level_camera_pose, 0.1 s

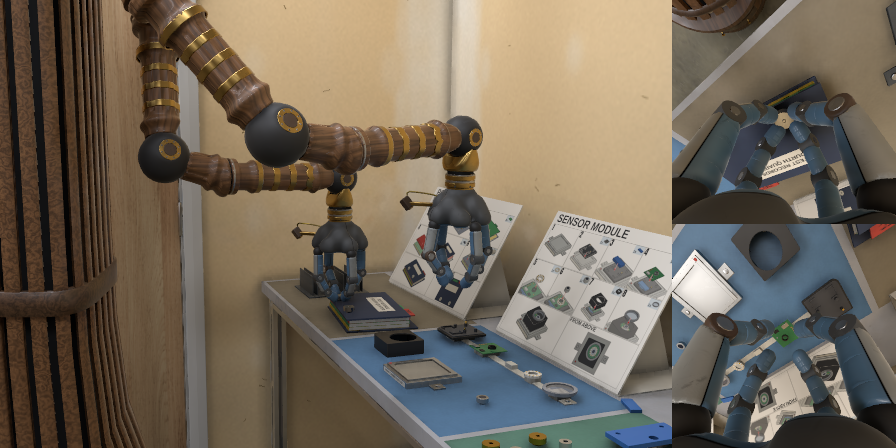R 245 365 1606, -1 100 1, 90 0 43, 40, tips 0 -30 179, 30 0 179, 0 29 178, -30 0 179. L 9 476 1900, 0 100 1, -45 -1 89, 16, tips 0 20 176, 17 -7 177, -5 -16 177, -17 6 177. Base. Camera 525, 0 16 99, 100 0 0
R561591652499600501590500543040t500500500i500500500m500500500r500500500 L502619725500600501455499589016t500500500i500500500m500500500r500500500 B500500500

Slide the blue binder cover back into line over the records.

L502620725499600501469499595001t500484491i473510482m509527482r527489482
